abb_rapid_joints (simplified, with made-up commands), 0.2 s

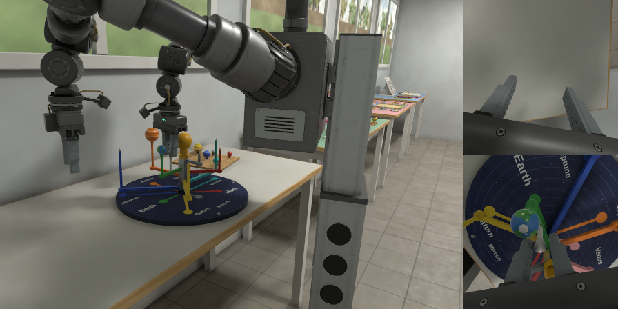R joints 107 -2 -109 109 -66 10 -48, 420 1 174, 0 0 -100, 92 -39 0, 25. L joints 125 48 -131 114 -69 16 -159, 474 372 230, 0 0 -100, -77 64 0, 65. Torso joints 720. Base. Camera -93 995 469, 28 -92 -26, -95 -30 3
T_ROB_R: MoveAbsJ [107.0,-1.7,-109.0,108.6,-66.3,10.2,-47.7], v10, fine, tool0;
T_ROB_R: g_MoveTo 24.7;
T_ROB_L: MoveAbsJ [125.4,47.6,-130.8,113.8,-68.9,16.0,-158.9], v10, fine, tool0;
T_ROB_L: g_MoveTo 65.0;
Set_torso [719.5];
Set_base [0.0,0.0,0.0];

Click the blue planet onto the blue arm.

T_ROB_R: MoveAbsJ [107.1,-1.5,-108.9,108.8,-66.3,10.2,-47.7], v20, fine, tool0;
T_ROB_L: MoveAbsJ [125.3,47.5,-130.8,113.7,-68.8,15.9,-159.0], v10, fine, tool0;
